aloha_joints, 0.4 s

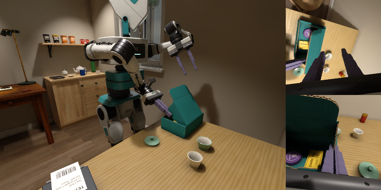R joints 93 7 -136 121 -163 95 141, 488 -68 100, 89 -2 -45, -3 -100 -2, 2. L joints 105 28 -83 110 76 -94 14, 506 76 319, 52 0 -85, 78 39 48, 48. Torso joints 370. Base. Camera 835 -636 426, -66 68 -32, 72 70 0
[1.829, 0.484, -1.446, 1.919, 1.324, -1.646, 0.241, 0.37, 1.625, 0.116, -2.379, 2.105, -2.851, 1.651, 2.464, 0.01, 0.370, 0.000, 0.000, 0.000]

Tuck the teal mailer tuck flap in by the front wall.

[1.760, 0.407, -1.532, 1.857, 1.240, -1.562, -0.027, 0.37, 1.627, 0.120, -2.378, 2.106, -2.851, 1.642, 2.464, 0.00, 0.370, 0.000, 0.000, 0.000]
